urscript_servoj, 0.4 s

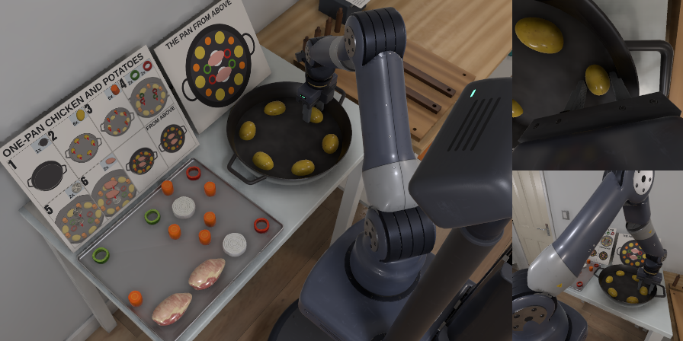R joints 35 52 81 0 48 -34, 466 -281 880, 0 1 -100, -3 -100 -1, 46. Torso joints 548. Base. Camera -67 578 2072, 36 -43 -83, -75 -66 1
servoj([0.6088, 0.9004, 1.4142, 0.0085, 0.8303, -0.5871])
rq_move(149)
set_torso([0.548])
set_base([0.000, 0.000, 0.0000])

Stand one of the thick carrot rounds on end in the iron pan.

servoj([0.6055, 0.9007, 1.4173, 0.0083, 0.8253, -0.5839])
rq_move(126)
